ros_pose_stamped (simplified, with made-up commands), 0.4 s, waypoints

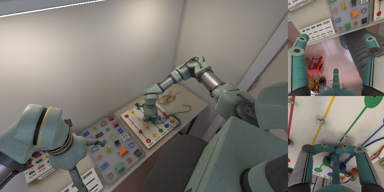R 443 -268 776, 0 0 -100, -17 -99 0, 3, tips 0 -12 133, 4 4 133, -9 5 132. L 405 171 1070, 0 0 -100, 0 -100 0, 142, tips 0 82 147, 71 -41 147, -71 -41 147. Base. Camera 159 149 1537, 43 -54 -73, -78 -62 -1
right_pose: {position: {x: 0.4425, y: -0.2679, z: 0.7757}, orientation: {x: 0.996, y: -0.085, z: 0.003, w: 0.001}}
right_gripper: {position: 0.0033}
right_thumb: {thumb_x: 0.0000, thumb_y: -0.0122, thumb_z: 0.1327}
right_index: {index_x: 0.0042, index_y: 0.0042, index_z: 0.1330}
right_middle: {middle_x: -0.0094, middle_y: 0.0054, middle_z: 0.1324}
left_pose: {position: {x: 0.4048, y: 0.1712, z: 1.0704}, orientation: {x: -1.000, y: 0.000, z: 0.001, w: 0.000}}
left_gripper: {position: 0.1421}
left_thumb: {thumb_x: 0.0000, thumb_y: 0.0820, thumb_z: 0.1466}
left_index: {index_x: 0.0711, index_y: -0.0411, index_z: 0.1465}
left_middle: {middle_x: -0.0711, middle_y: -0.0410, middle_z: 0.1465}
base: {forward: 0.0000, left: 0.0000, turn_left: 0.000}

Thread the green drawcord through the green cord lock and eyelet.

right_pose: {position: {x: 0.4412, y: -0.2679, z: 0.7750}, orientation: {x: 0.996, y: -0.085, z: 0.001, w: 0.001}}
right_gripper: {position: 0.0005}
right_thumb: {thumb_x: 0.0000, thumb_y: -0.0082, thumb_z: 0.1307}
right_index: {index_x: -0.0001, index_y: 0.0000, index_z: 0.1286}
right_middle: {middle_x: -0.0056, middle_y: 0.0032, middle_z: 0.1297}
left_pose: {position: {x: 0.4048, y: 0.1713, z: 1.0704}, orientation: {x: -1.000, y: 0.000, z: 0.002, w: 0.001}}
